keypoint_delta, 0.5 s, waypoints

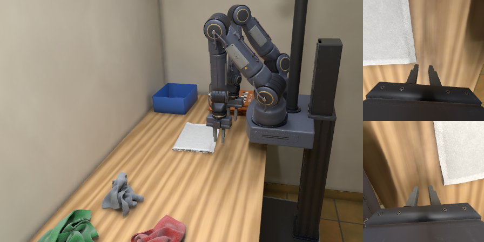R 237 733 1613, -1 100 0, -92 -1 39, 26. L 141 733 1374, -1 100 0, 93 1 -38, 26. Base. Camera 809, -2 41 91, 100 5 0

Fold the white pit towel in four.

R451532524478504512460490503 L488532518484503512470493498 B500500500
